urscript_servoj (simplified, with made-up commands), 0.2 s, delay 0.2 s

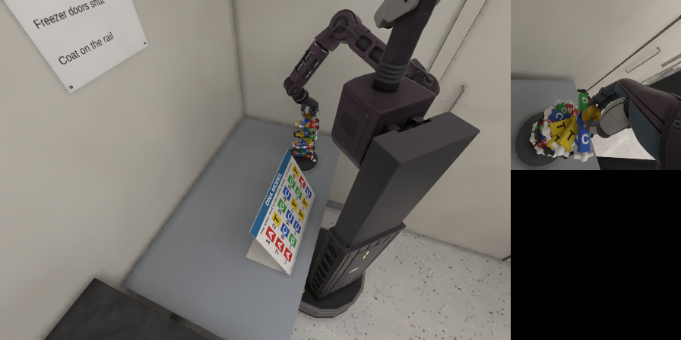R joints 115 -10 -146 97 118 -70 173, 424 -44 1064, 0 0 -100, -7 -100 0, 19, tips 12 23 104, 21 55 105, 4 55 105, -9 36 47, -18 35 43. Torso joints 836. Base. Camera -348 507 1752, 62 -22 -76, -38 -92 -5
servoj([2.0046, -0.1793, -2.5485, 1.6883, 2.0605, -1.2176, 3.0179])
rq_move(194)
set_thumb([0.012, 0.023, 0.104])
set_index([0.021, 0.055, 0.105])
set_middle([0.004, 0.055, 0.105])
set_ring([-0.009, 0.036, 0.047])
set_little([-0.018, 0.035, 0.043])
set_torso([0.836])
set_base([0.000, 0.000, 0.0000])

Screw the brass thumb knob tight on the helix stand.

servoj([1.9939, -0.1806, -2.5504, 1.6457, 2.1095, -1.2405, 3.0128])
rq_move(241)
set_thumb([0.015, 0.039, 0.099])
set_index([0.019, 0.046, 0.103])
set_middle([0.005, 0.046, 0.102])
set_base([0.000, 0.000, 0.0004])
